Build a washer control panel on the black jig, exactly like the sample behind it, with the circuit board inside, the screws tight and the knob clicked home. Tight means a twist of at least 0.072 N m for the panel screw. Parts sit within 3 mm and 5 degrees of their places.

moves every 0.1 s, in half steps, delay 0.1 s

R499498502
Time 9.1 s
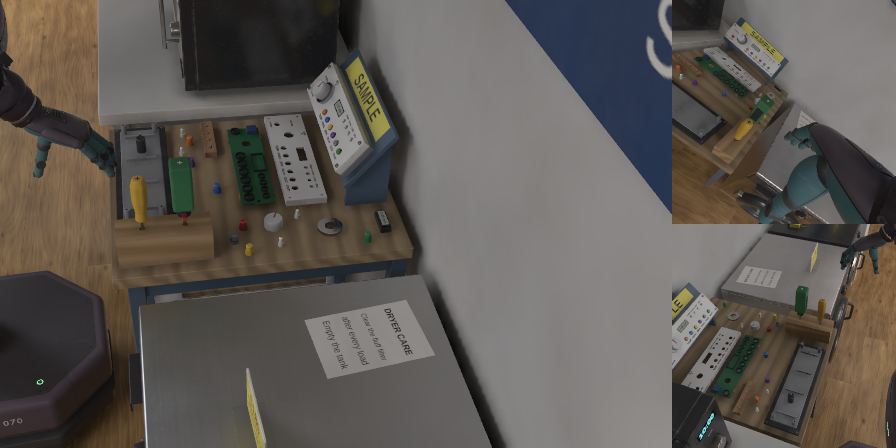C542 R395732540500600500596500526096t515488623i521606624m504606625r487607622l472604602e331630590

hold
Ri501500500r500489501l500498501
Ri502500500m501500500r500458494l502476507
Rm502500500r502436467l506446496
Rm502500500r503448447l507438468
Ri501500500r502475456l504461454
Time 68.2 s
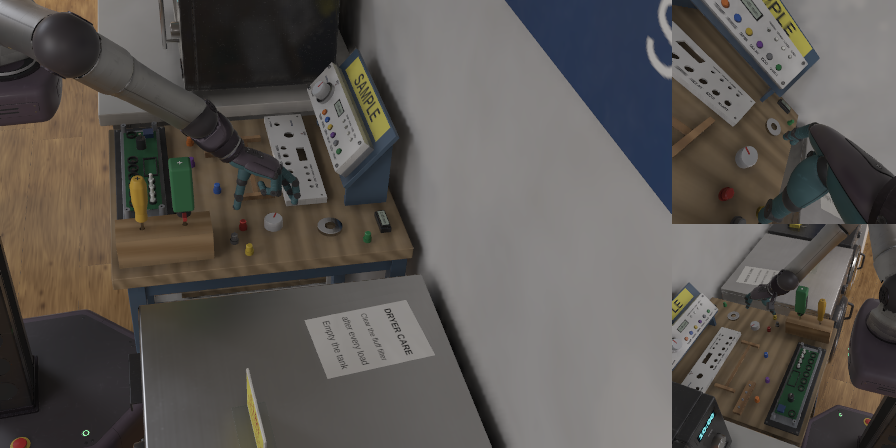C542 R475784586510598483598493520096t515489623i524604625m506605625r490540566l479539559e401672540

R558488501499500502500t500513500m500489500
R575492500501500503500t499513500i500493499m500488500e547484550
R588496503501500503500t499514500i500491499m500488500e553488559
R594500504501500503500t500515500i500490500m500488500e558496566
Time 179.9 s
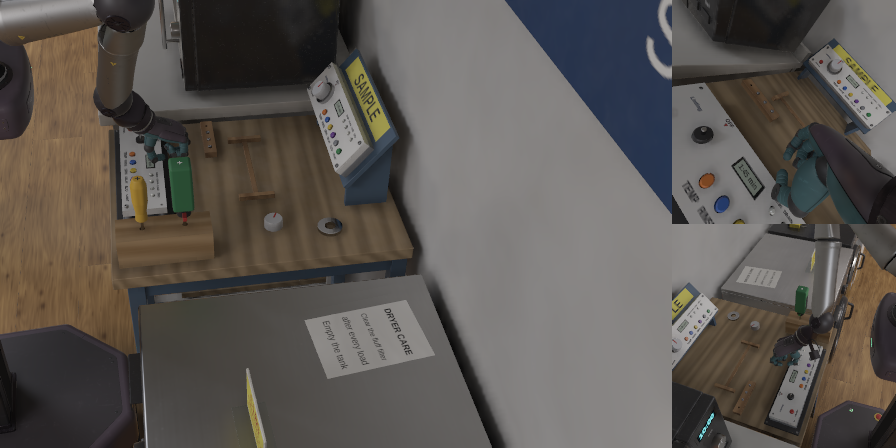C542 R420793632499600500585500553006t518532606i518562608m506544574r490541566l478539559e418667568

R546514630501532498500e522530631
R548516628500532500500e513534623
R546518627498532499500e506538619
R545520622498530499500
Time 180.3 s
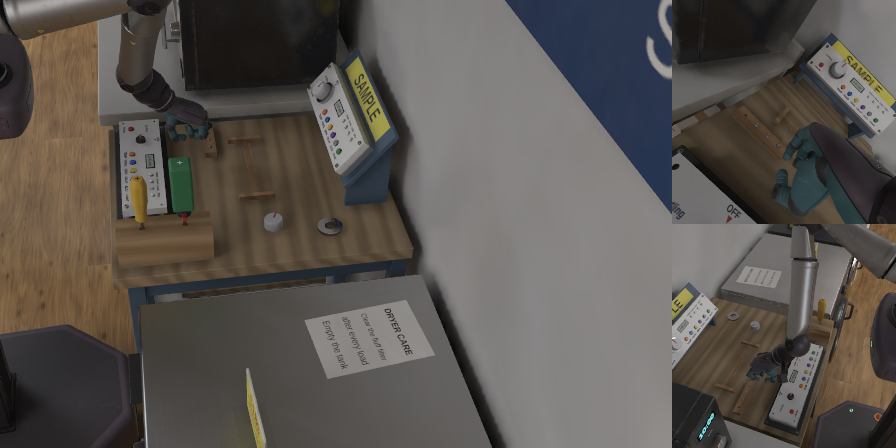C542 R427795652500600500593500538006t518532606i518562608m506544574r491541566l478539559e422671592

R535524599500524500500
R526526572501520498500
R515518537
R505508515
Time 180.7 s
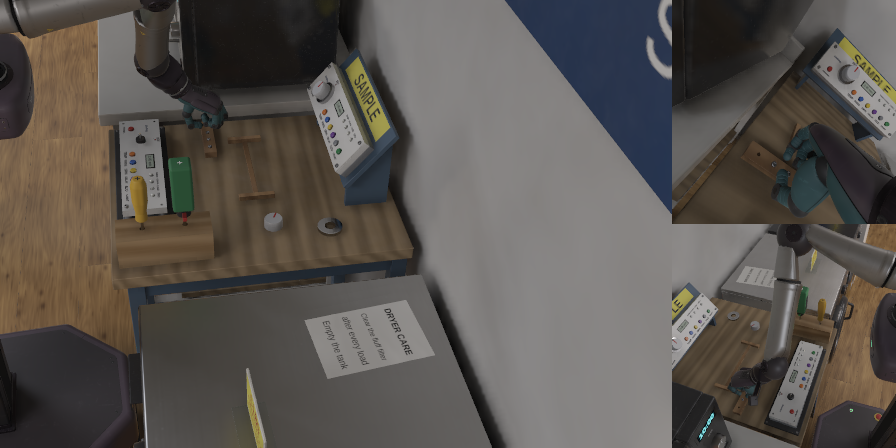C542 R435800671500600500598500521006t518532606i518562608m506544574r491541566l478539559e422678608

hold
R498498499500500500500
hold
hold
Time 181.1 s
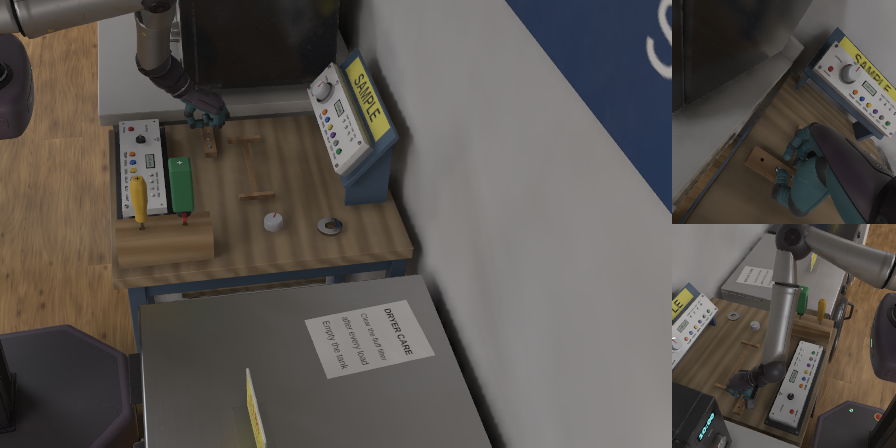C542 R435801672500600500598500520006t518532606i518562608m506544574r491541566l478539559e422680611

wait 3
R499498494
R500498493
hold
hold
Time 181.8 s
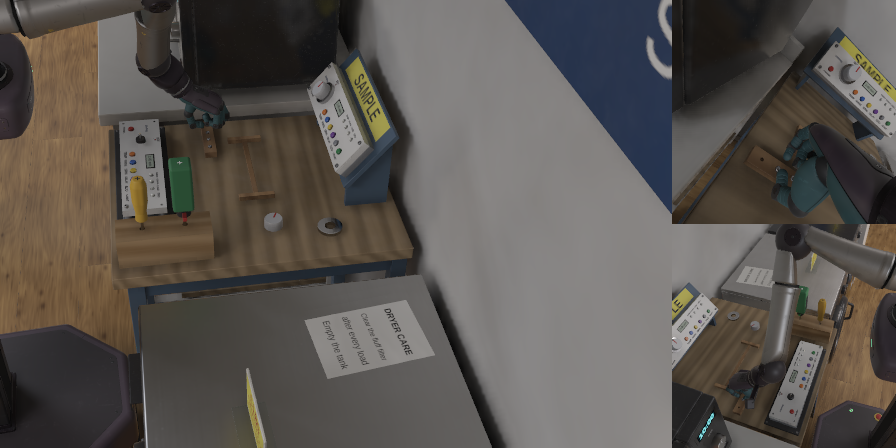C542 R435801672500600500598500520006t518532606i518562608m506544574r490541566l478539559e422680611

hold
R498506499
R498512499
R498518499
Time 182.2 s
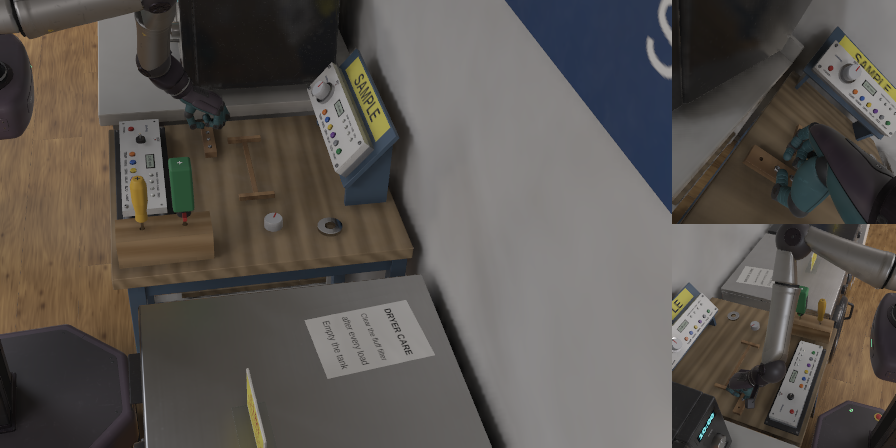C542 R435801672500600500598500520006t518532606i518562608m506544574r491541566l478539559e422680610

R498518499
hold
hold
R499500497
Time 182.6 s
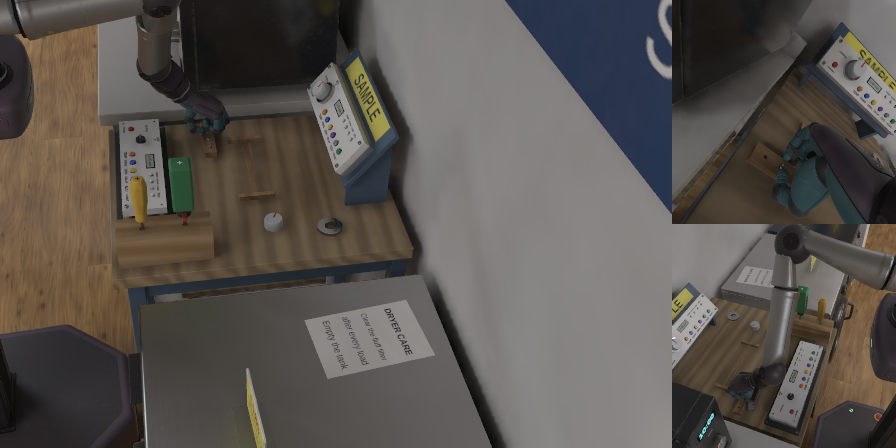C542 R435804672500600500598500520006t518532606i518562608m506544574r491541566l478539559e422682611

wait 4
R499500497t500504500i501495500
hold
Rt500504500i501495500
Ri500495500
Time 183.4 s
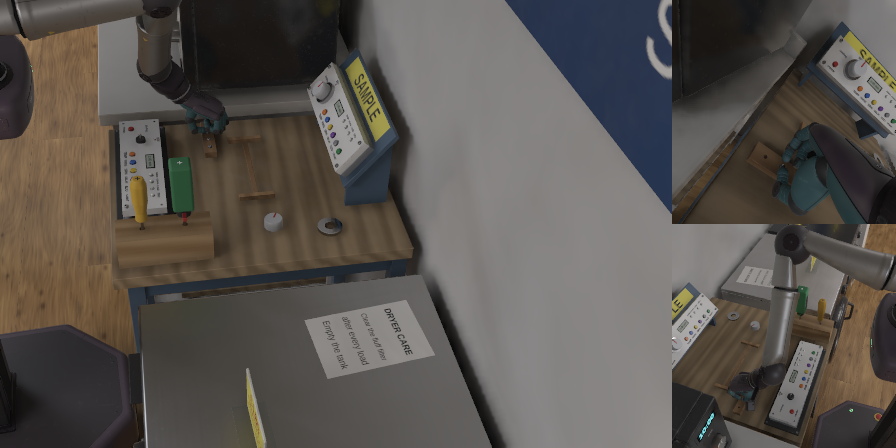C542 R435804672500600500598500520001t518535606i519558608m506544574r491541566l478539559e422683611

Rt500502500i500495500
Rt500497500i500495500
Rt500500499i500498498r500500499
Rm500500498r500500497l501500498
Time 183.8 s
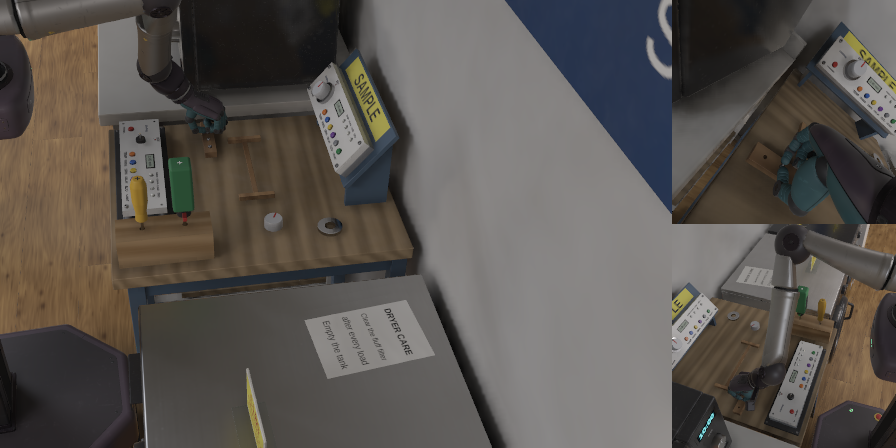C542 R435804672500600500598500520000t518534607i519554609m506544574r491541566l478539559e422683611

Rt500504499i500499499m500500497
Rr499500497l500500497
Rm500500497
Rt500502499r500501498l500501499
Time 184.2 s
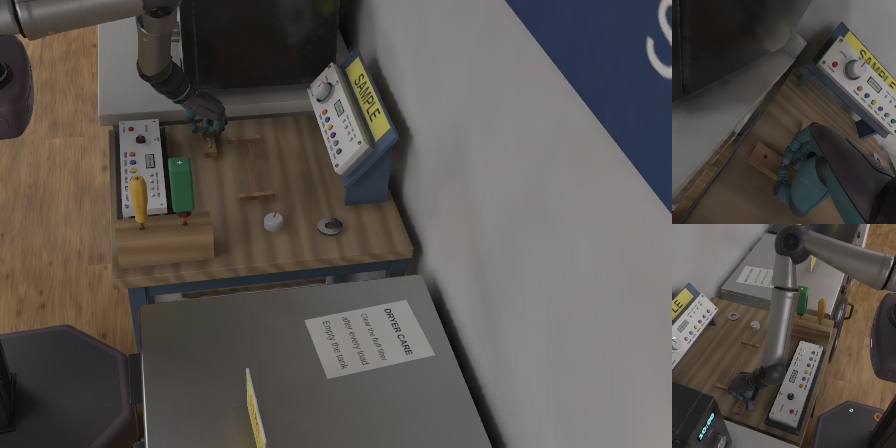C542 R435804672500600500598500520000t517535606i519554608m507544571r490540563l479539557e422683611

hold
hold
R498486499
R497472498
R483460497500504500500
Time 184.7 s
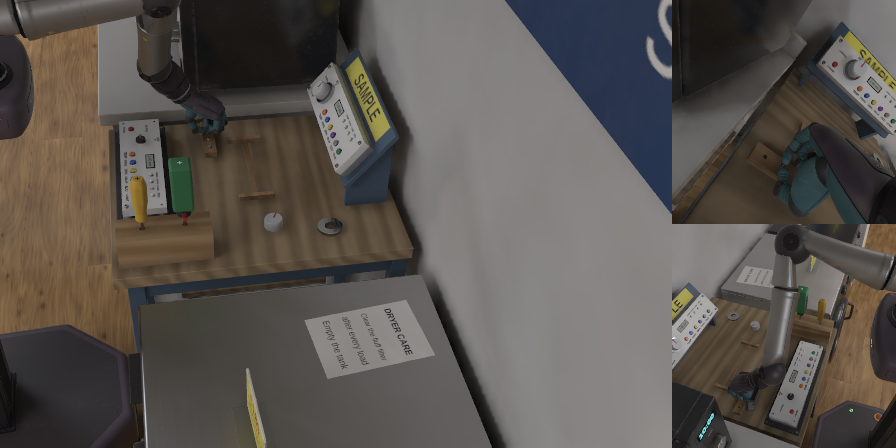C542 R435804672500600500598500520000t517535606i519554608m507544569r490541561l479540556e422682611

R464456494500508500500
R433458491500514500500
R408458490500520500500e491482523
R388464487500524500500e491492530
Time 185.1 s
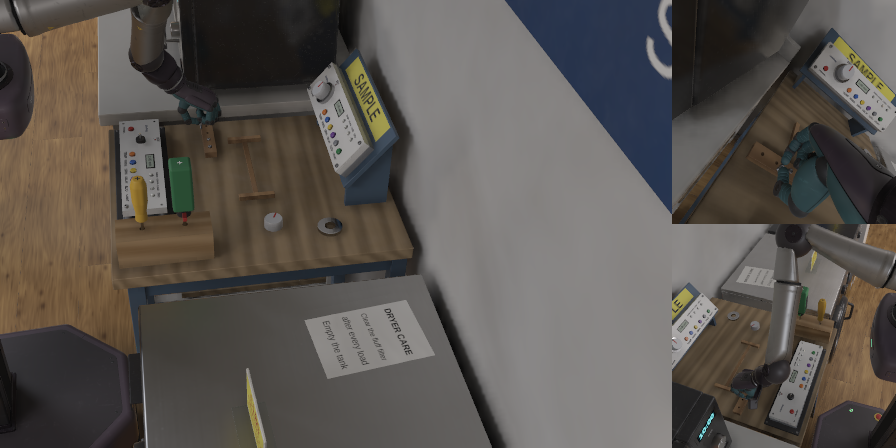C542 R430797671500600500599500516000t517535606i519554608m507544569r490541561l479540556e421677612

R379468486500524500500e490500539
R375474486500524500500e487510548
R375478486500524500500e484516556
R377484485500524500500e480528563
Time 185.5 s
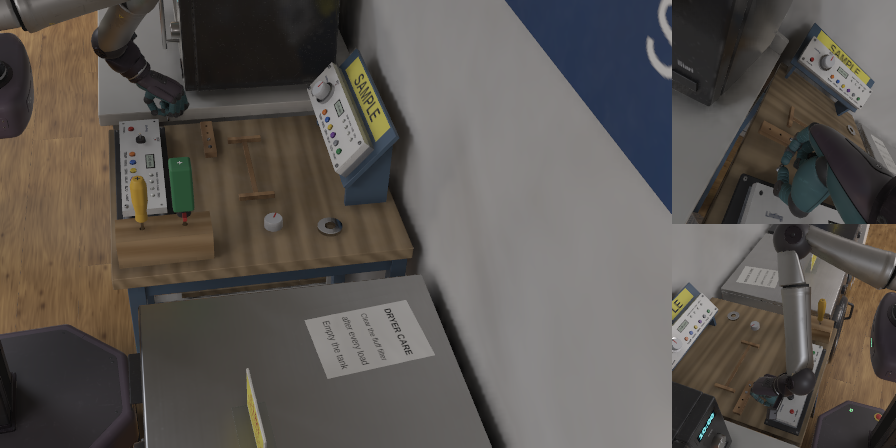C542 R410791670500600500600500502000t517535606i519554608m507544569r490541561l479540556e419676618

R385492485499522502500e480532563
R407504487497518501500e480540558
R433512491498512499500
R464512494500508500500
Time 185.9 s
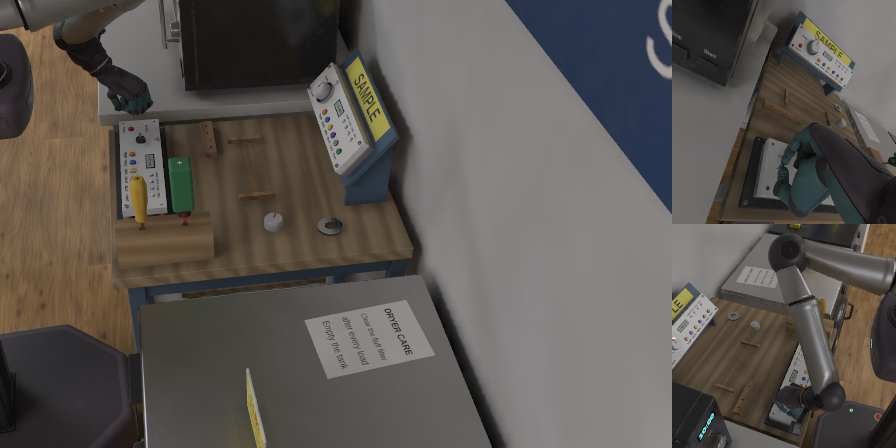C542 R390790668500600500599500489000t517535606i519554608m507544569r490541561l479540556e416681628

R483506497
hold
hold
hold
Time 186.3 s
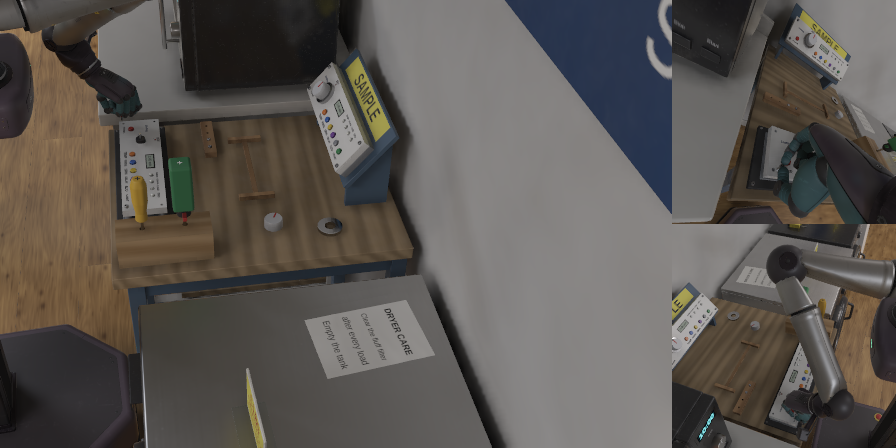C542 R386791667500600500599500485000t517535606i519554608m507544569r490541561l479540556e415684632

R499500497504500500500
R499502497510500499500
R499504497511500497500
R499506497509500496500
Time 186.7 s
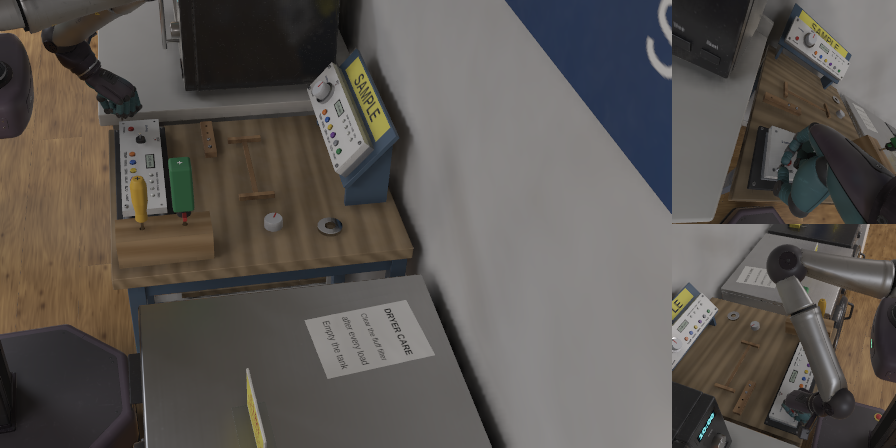C542 R386792667500600503599500485000t517535606i519554608m507544569r490541561l479540556e415684631

R499510497
R499512497503500499500
R499512497
R499512497
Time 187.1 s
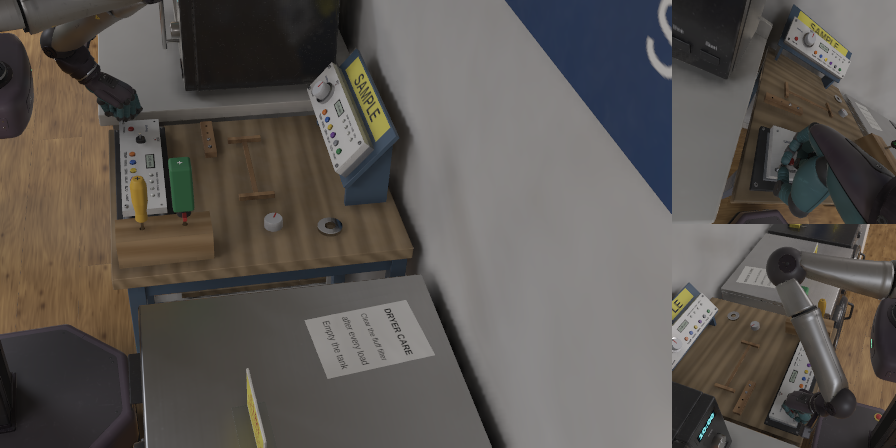C542 R386793667501600506599499485000t517535606i519554608m507544569r490541561l479540556e415686632

R499512497
R498512499t501502499
R498508499t500501500i500499500
Rt500499500i500501500
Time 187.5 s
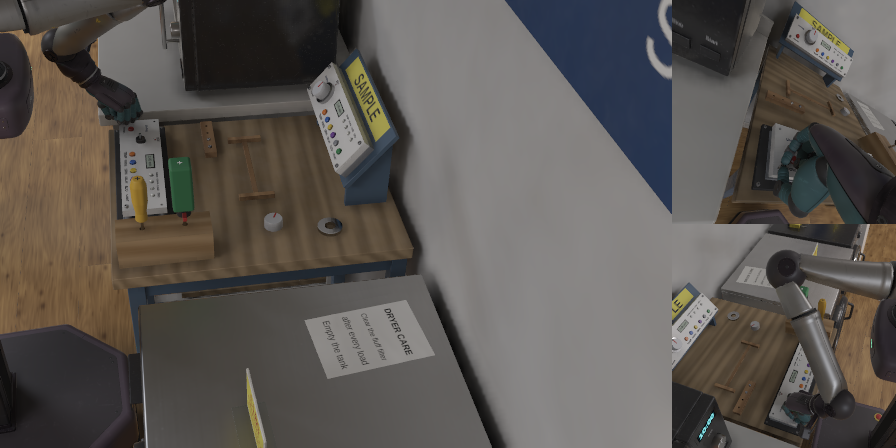C542 R386796667501600507599500485000t517535606i519554608m507544569r490541561l479540556e415688632

Rt500496501i500504500
R499500497t500494501i499506500
Rt500496500i499508500m500500502r500500502l500500501
Rt500499499m500499503r500499503l500499502
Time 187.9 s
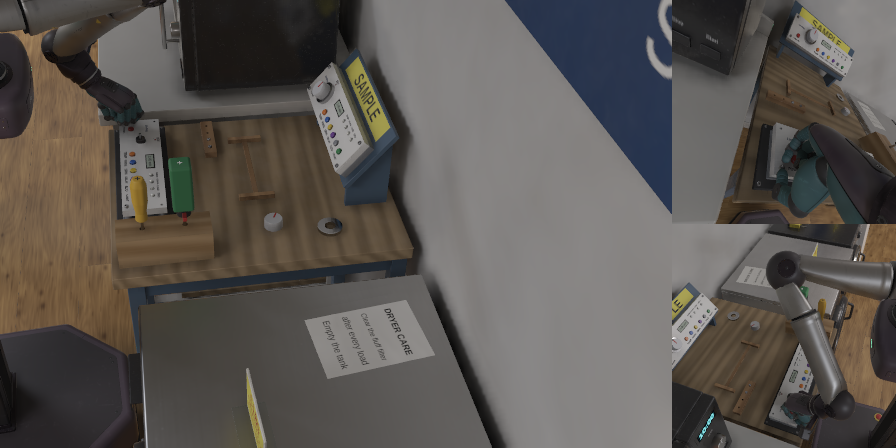C542 R386796668501600507599500485005t517531607i518559608m507544569r490541561l479540556e415688632

Rm500499503l500499503
Rt500501500m500500502
Rm500500502r500500502
Rm500501502
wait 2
R504486498500498500500
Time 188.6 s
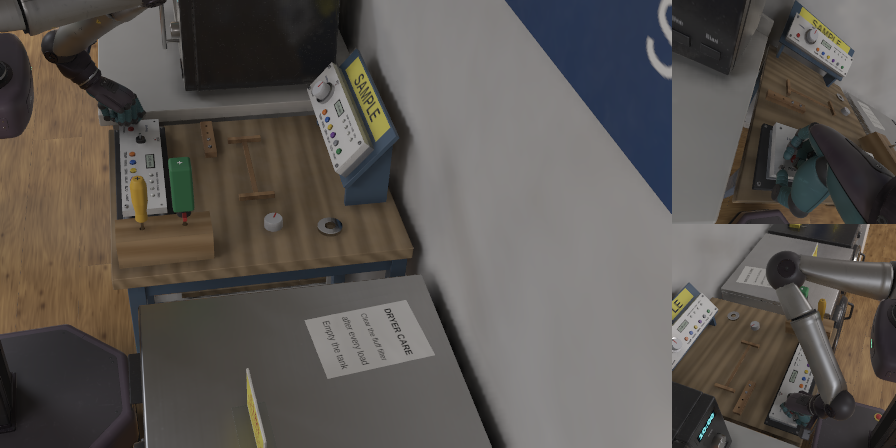C542 R386796667501600507599500485007t517531607i518563608m507544574r491540566l478539559e415688632

R514474497500496500500i500499499
R543470496498490499500l500500501
R575476493497484501500e521448440
R607490491497480501500e524450423
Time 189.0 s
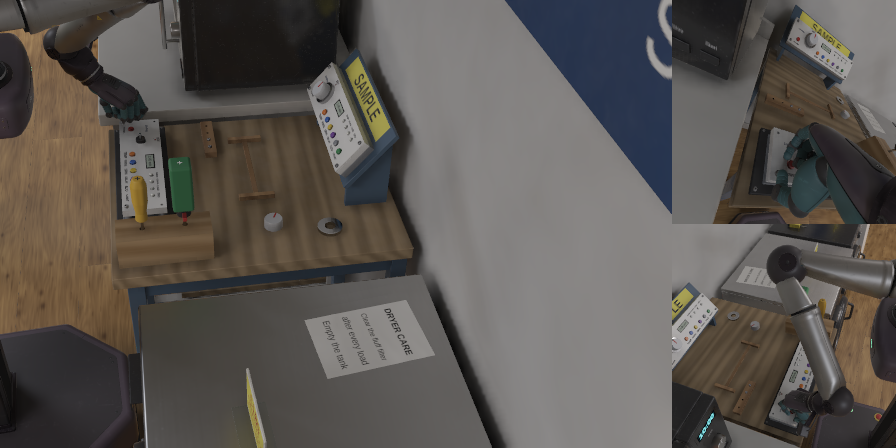C542 R389793667501600506599499488007t517531607i518563608m507544574r491541566l478539559e416684630

R627500492497476501500e523454418
R637508491496474500500e517462423
R639514492496474500500e513470433
R636522490496474500500e511484444
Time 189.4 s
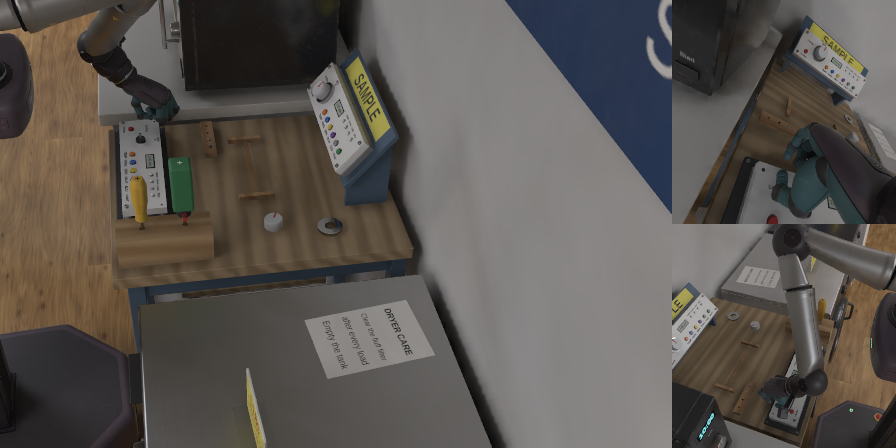C542 R409793666500600504600500501007t517531607i518562607m507544574r491541566l478539560e420676617

R628526490496474500500e510496454
R604532492497478498500
R575532493498484499500
R541524495498490499500
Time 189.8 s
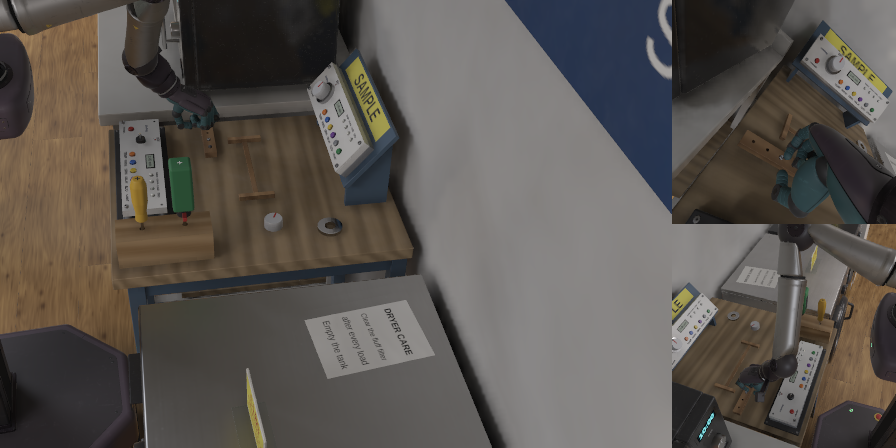C542 R431797665500600501599500516007t517531607i518562607m507544574r491541566l478539560e421674608

hold
hold
hold
R498502499
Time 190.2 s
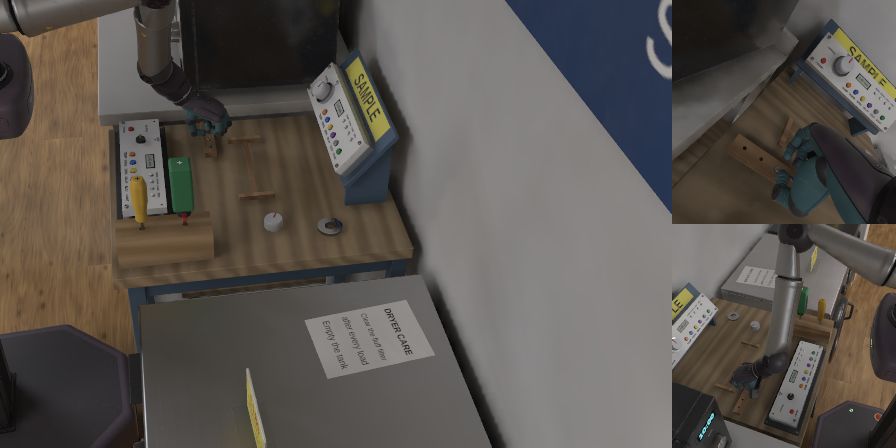C542 R437801664500600500598500521007t517531606i518562607m507544574r491541566l478539560e422676608

R498508499503502499500
R498514499
R498518499
R497514498
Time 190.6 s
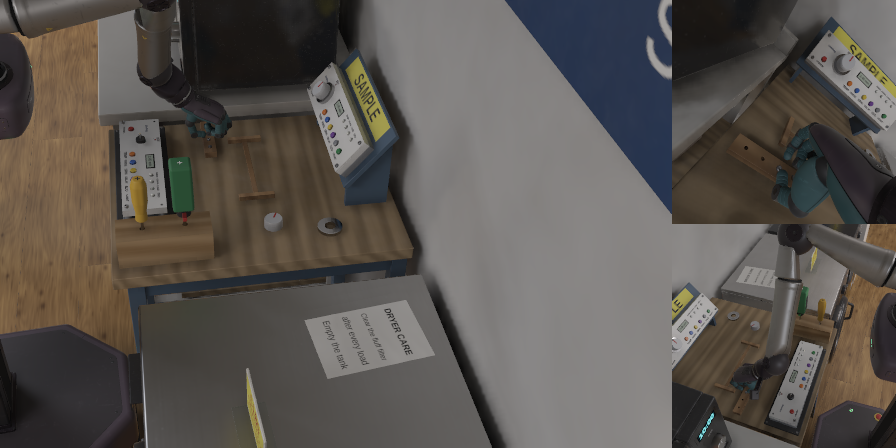C542 R437802665500600500598500520007t517531607i518562607m507544574r491541566l478539560e422677608

hold
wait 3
R499500497
Rt500505500i500495500
hold
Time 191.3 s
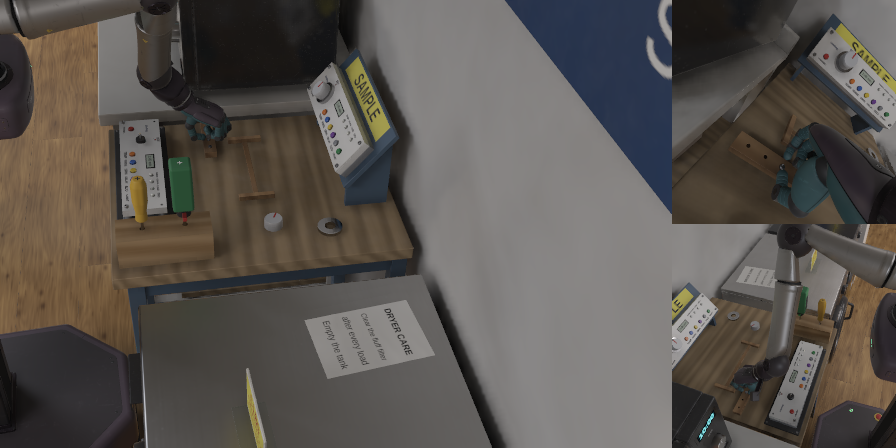C542 R437804665500600501598500520007t517531607i518562607m507544574r491541566l478539560e423679608

R498500499
Ri500495500
Rt500501500
Rt500501500i500495500
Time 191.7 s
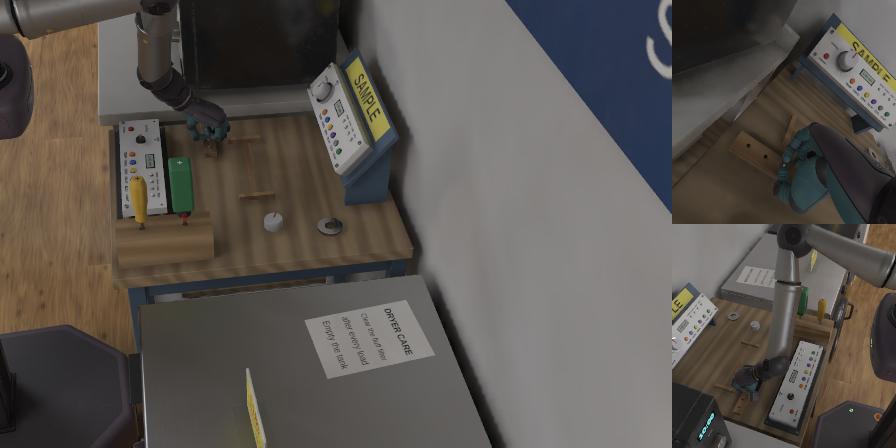C542 R437804665500600501598500520000t517536607i518557608m507544574r491541566l478539560e423680608

Rt500498499i500499499
Rt500500499i500499499m500500498r500500498l501500498
Rt501502499i501498499m500500497r500500497
R499500497m500500497l501500497
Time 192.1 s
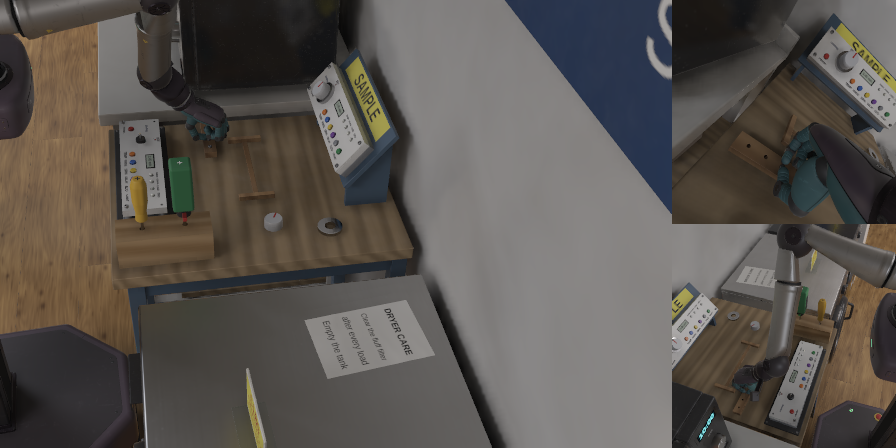C542 R437804665500600501598500520000t517535606i519555607m507544574r491541566l479539560e423680608

Ri500498499m500500497r499500497
Rl500500498
Rm500500498
Rr500501499l500501499
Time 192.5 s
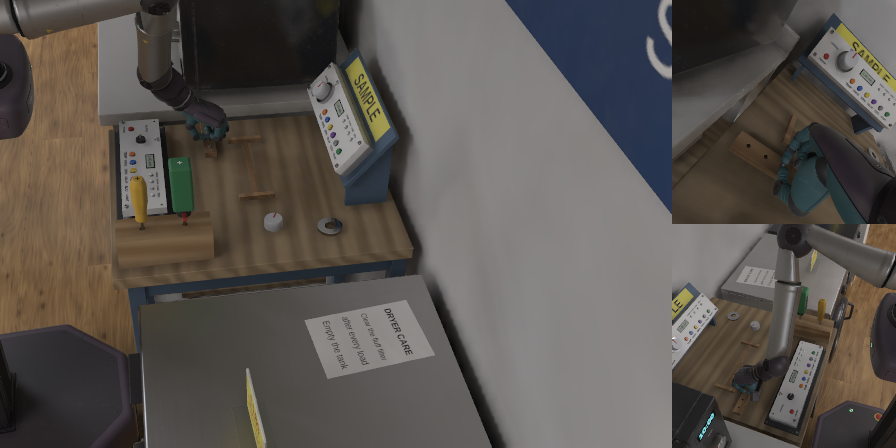C542 R437804665500600501598500520000t518536606i519555608m507544570r490540562l479539556e423680608

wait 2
R499488497
R497474498
R487460502
R472454504
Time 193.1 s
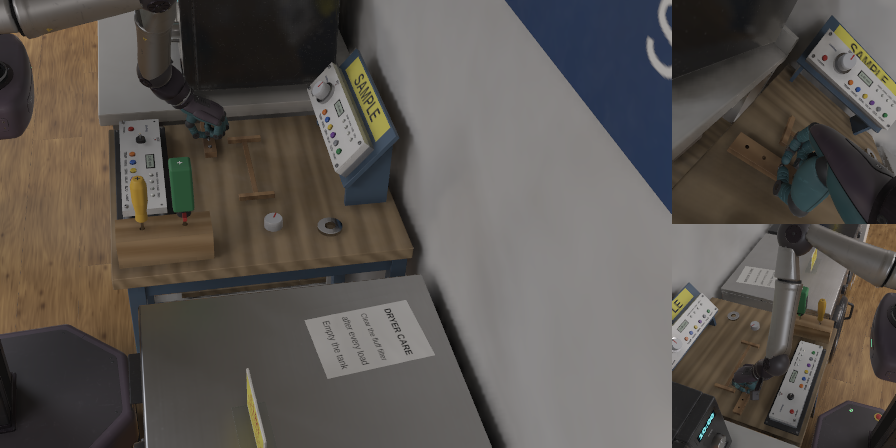C542 R436802665500600501598500520000t518536607i519555608m507544569r490541561l479540556e422678608

R445452508
R422452513
R402456517e487476529
R392464518498498499500e486488538
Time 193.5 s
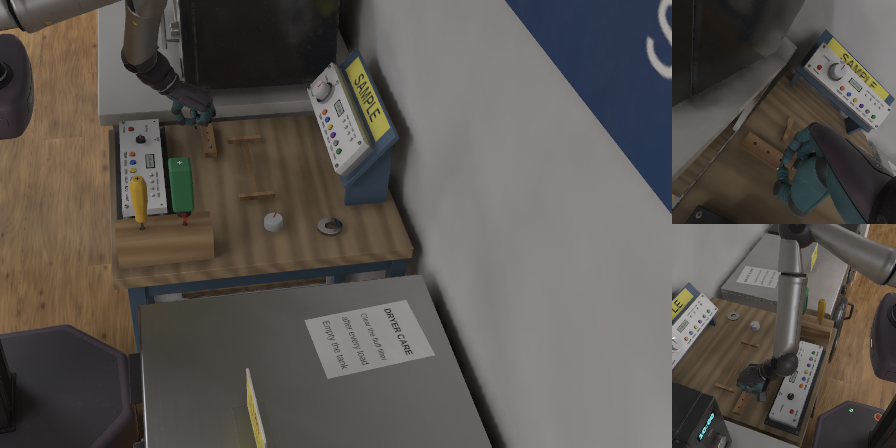C542 R427794667500600501598500520000t518536607i519555608m507544569r490541561l479540556e420671610

R392474518e486498545
R398486517e487508551
R419500513
R444510507499500502500
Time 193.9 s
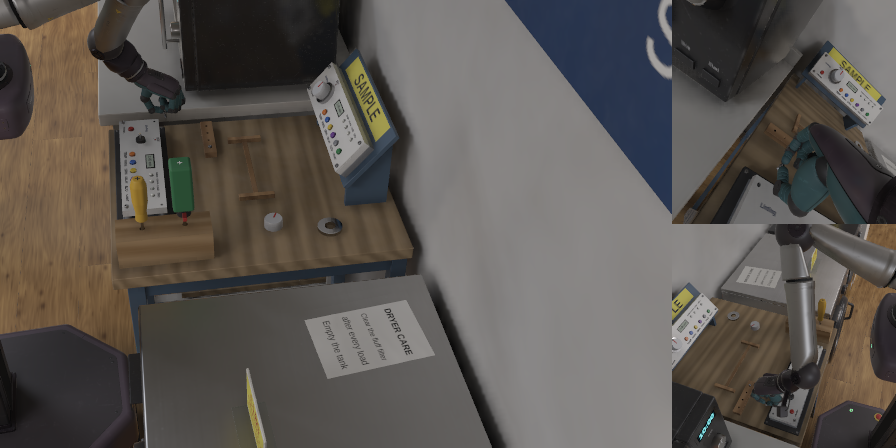C542 R409790670501600500598499521000t518536607i519555608m507544569r490541561l479540556e418670617

R470510503
hold
hold
hold
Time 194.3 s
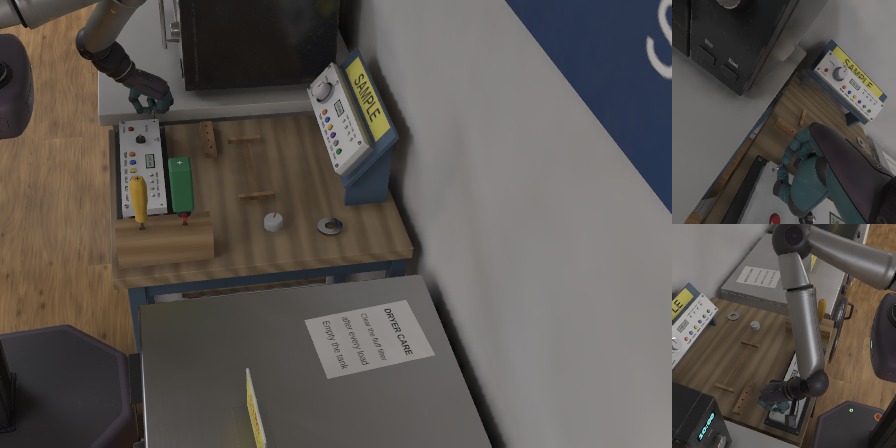C542 R404791671500600500598500520000t518536607i519555608m507544569r490541561l479540556e417673622

hold
R501500498503500507500
R501502498505500510500
R502502497506500513500
R501504498507500511500t499502498
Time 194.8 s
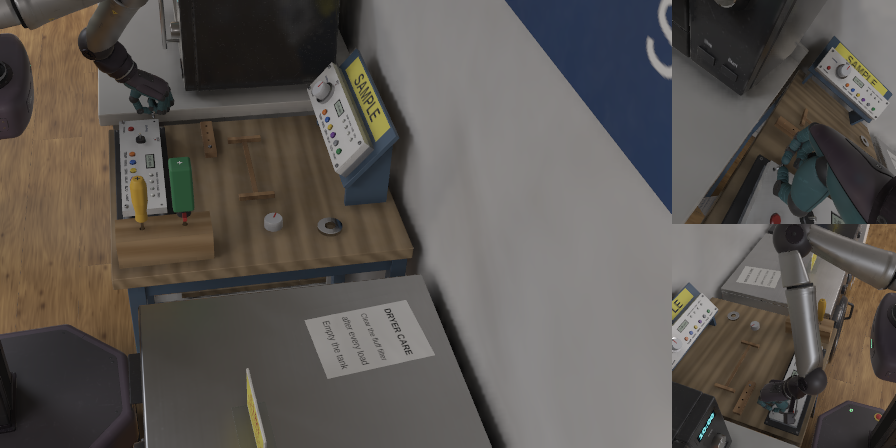C542 R404792671496600501598503520000t518536607i519555608m507544569r490541561l479540556e418673620

R501508498505500508500
R498512499
R499514497
R499514497
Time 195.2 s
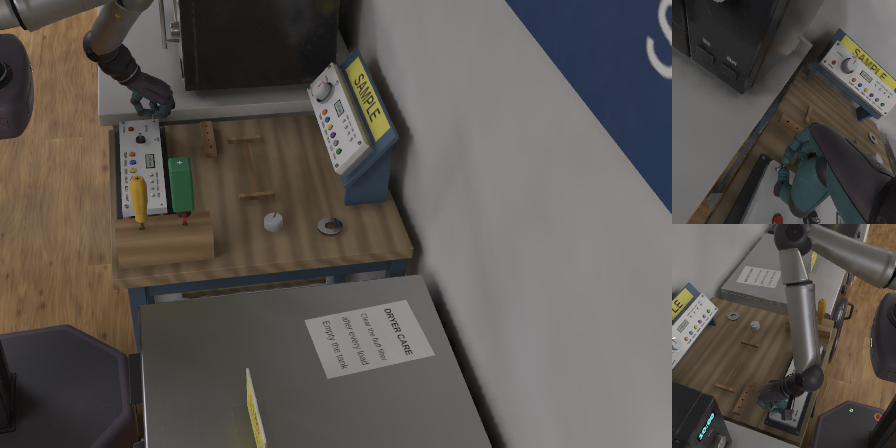C542 R404793671492600504598507521000t517536606i519555608m507544569r490541561l479540556e419673617

R499514497
R499514497t500501500i500498500
Ri500499500
Rt500499500i500501500
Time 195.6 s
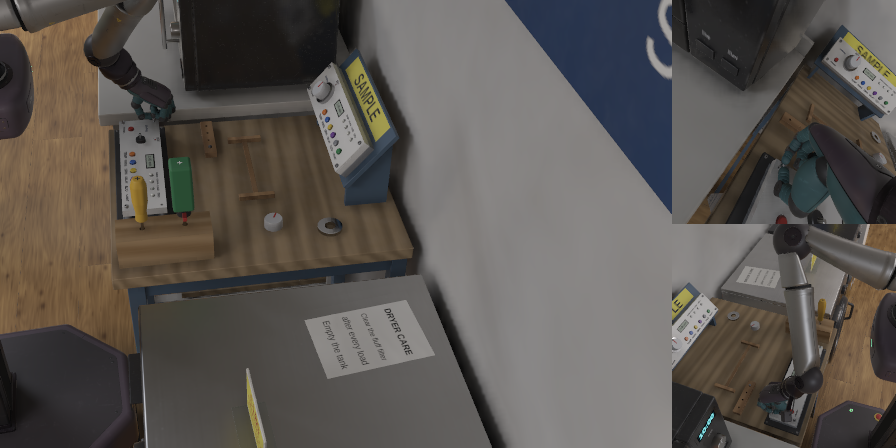C542 R404796671492600504598507521000t517535606i519554608m507544569r490541561l479540556e419676618

Rt500497500i499504500
Rt500495500i499506500
hold
Rt500499500i499505500m500500502r500500502l500500502
